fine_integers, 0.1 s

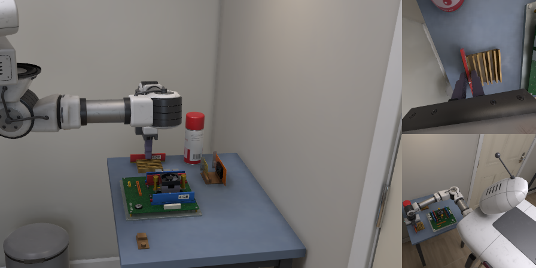R 686 245 35, 0 0 -100, -24 -97 0, 13. Base. Camera 99 -1207 725, 44 82 -36, 89 -46 6
68573,24526,3504,31169,-3820,2,1291,0,0,0

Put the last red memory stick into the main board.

68569,24535,3521,31165,-3816,11,0,-6,-2,0
